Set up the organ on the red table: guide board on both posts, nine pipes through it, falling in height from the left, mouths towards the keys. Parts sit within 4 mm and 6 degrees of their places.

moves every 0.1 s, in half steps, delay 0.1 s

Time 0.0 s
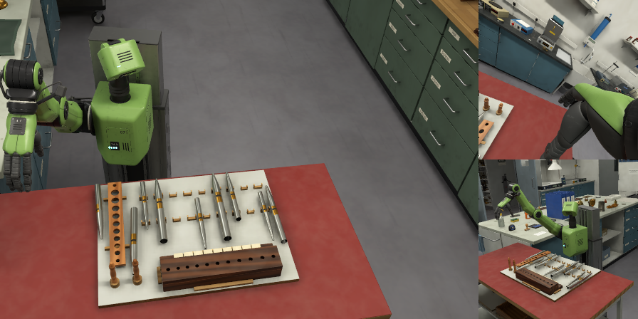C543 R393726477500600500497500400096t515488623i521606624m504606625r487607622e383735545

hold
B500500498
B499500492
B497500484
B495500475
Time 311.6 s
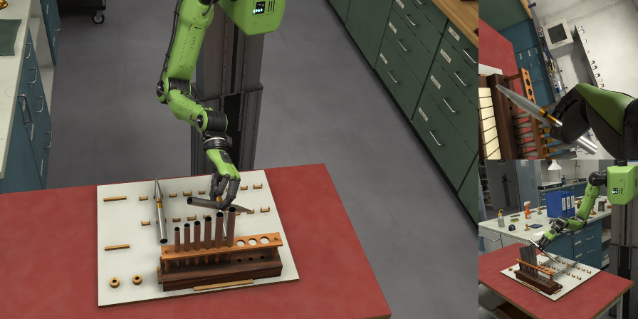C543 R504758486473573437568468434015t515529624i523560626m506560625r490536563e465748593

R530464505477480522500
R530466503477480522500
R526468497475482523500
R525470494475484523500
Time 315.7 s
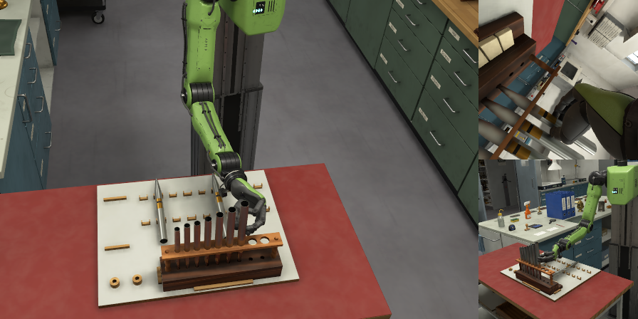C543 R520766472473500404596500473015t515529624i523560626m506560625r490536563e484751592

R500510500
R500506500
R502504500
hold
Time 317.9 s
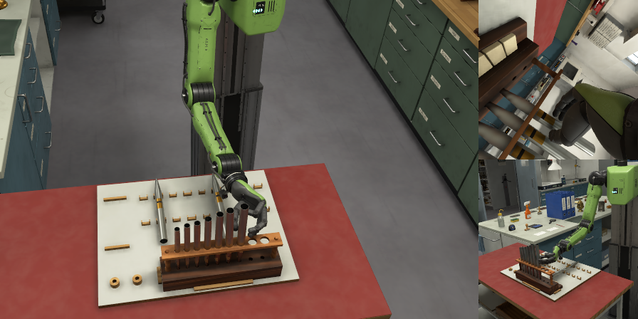C543 R521768473474501404596500474026t514525624i523566626m506565625r490536564e485751592

R507486527m500501500
R509484537
R511488543503498503500r500501501
R513496542510500508500
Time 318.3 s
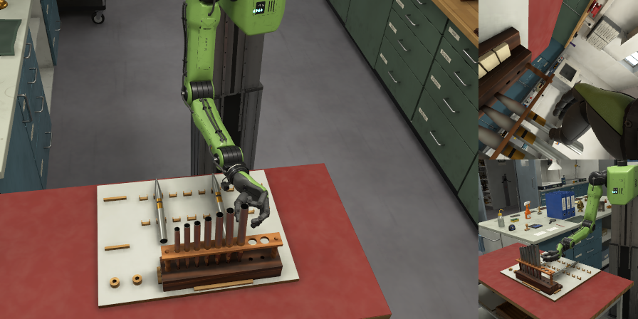C543 R523765479475501403597500475024t515527624i523566625m506566625r490540565e484753598

R515508533518500512500
R516520523525500516500
R515524517529500517500
R512522515531500517500
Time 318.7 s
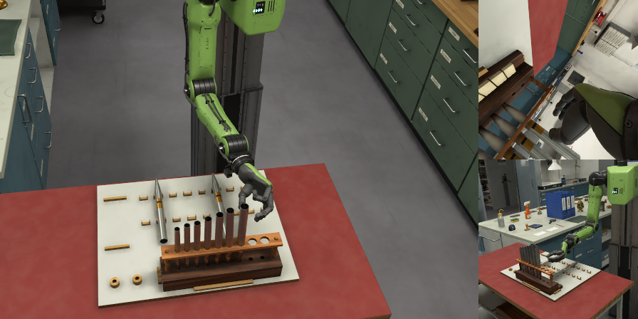C543 R526768486474512404596513476024t515527624i523566625m506566625r490540566e486754604

R511522520531500517500
R510520522531498517500
R510518524531498517500
R508516525532496519500
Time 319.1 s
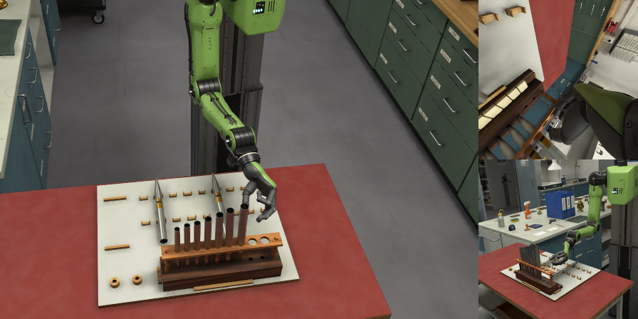C543 R528773490472531409593530481024t515527624i523566625m506566625r490540566e490754603

R507516527532496519500
R507514529531496517500
R506510531531494515500
R505508534529494515500
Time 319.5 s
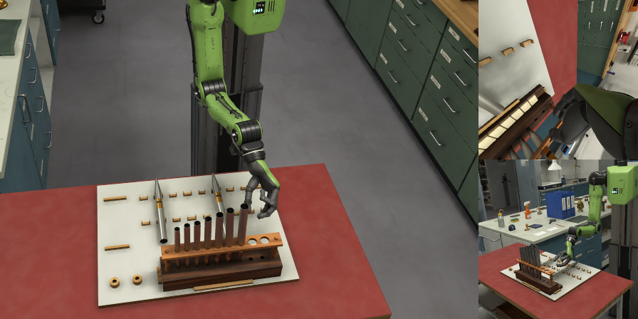C543 R529776495470545416590543491024t515527624i523566625m506566625r490540566e494753601

R504506530526494514500
R503506528523496511500
R504504522518496508500
R502502516514496507500
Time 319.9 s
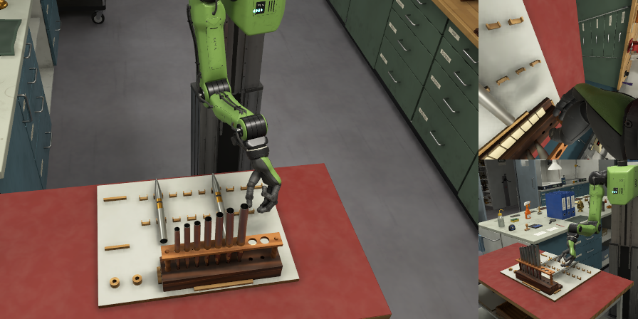C543 R530778502469558424585552505024t515527624i523566625m506566625r490540566e497752599

R501502510509498504500
hold
R500500502
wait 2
B500500497
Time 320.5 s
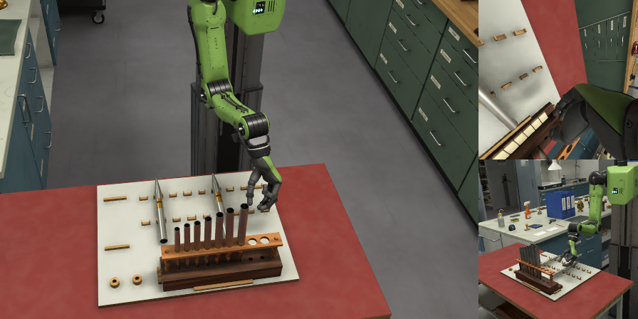C543 R530779505468562428584554510024t515527624i523566625m506566625r490540566e499752598

B500500488
B500500474
R498500500 B500500459
R496500501 B500500447
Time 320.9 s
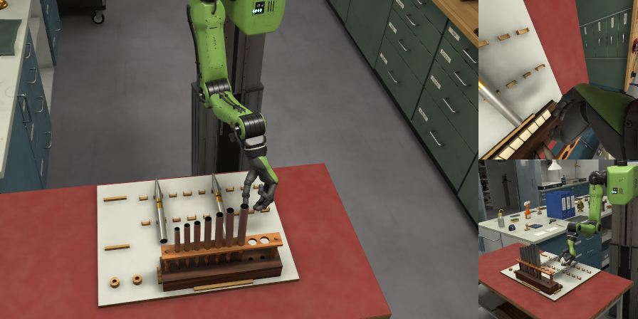C543 R526779505466562429584554507024t515527624i523566625m506566625r490540566e497752599

B500500438
R498500500500500500500 B500500431
B500500426
B500500424
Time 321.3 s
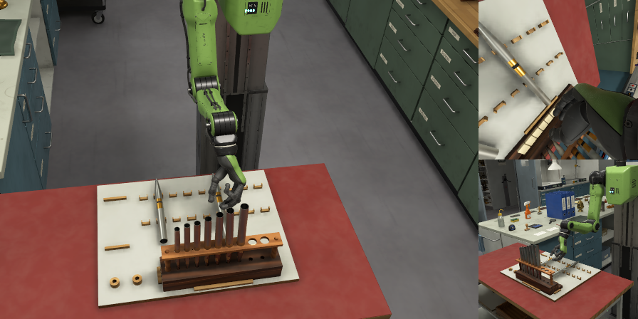C543 R499779506454562436584554492024t515527624i523566625m506566625r490540566e488752603

B500500424
B500500427
B500500432
B500500440
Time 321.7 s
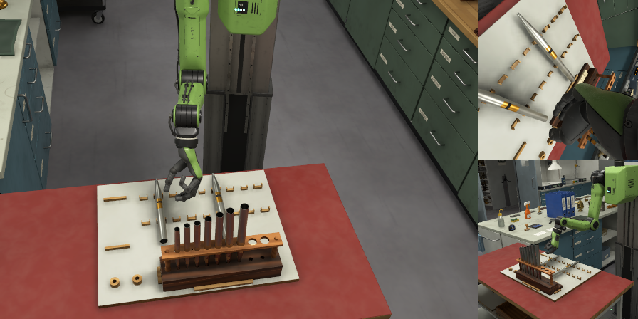C543 R471779513442562447580554476024t515527624i523566625m506566625r490540566e478752612

B500500450
B500500462
B500500476
R502500500 B500500490
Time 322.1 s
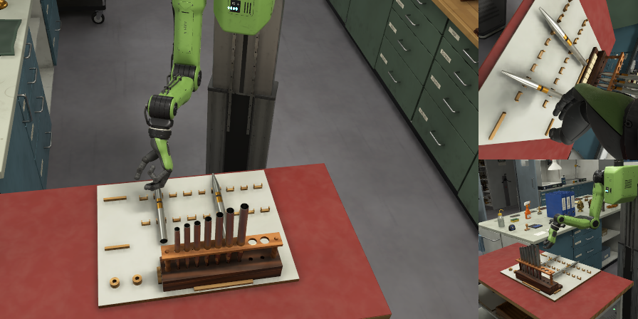C543 R449779523434562457575554463024t515527624i523566625m506566625r490540566e472752618

hold
R501500498
hold
R500500500
